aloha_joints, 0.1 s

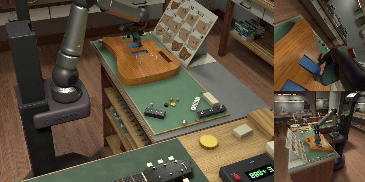R joints -21 22 -5 96 -133 -48 75, 514 246 929, 24 0 -97, 0 100 0, 14, tips 14 26 124, 15 65 125, 7 44 67, -10 41 60, -22 41 54. Torso joints 557. Base. Camera -184 -1321 1831, 33 74 -58, 92 -39 2
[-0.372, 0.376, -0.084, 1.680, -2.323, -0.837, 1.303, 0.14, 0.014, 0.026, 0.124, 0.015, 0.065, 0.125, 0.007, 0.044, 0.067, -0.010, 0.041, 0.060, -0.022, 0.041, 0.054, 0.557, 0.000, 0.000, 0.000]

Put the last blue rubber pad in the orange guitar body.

[-0.372, 0.375, -0.083, 1.682, -2.322, -0.837, 1.303, 0.00, 0.015, 0.028, 0.124, 0.016, 0.064, 0.125, 0.007, 0.044, 0.068, -0.011, 0.042, 0.060, -0.021, 0.040, 0.055, 0.557, 0.000, 0.000, 0.000]
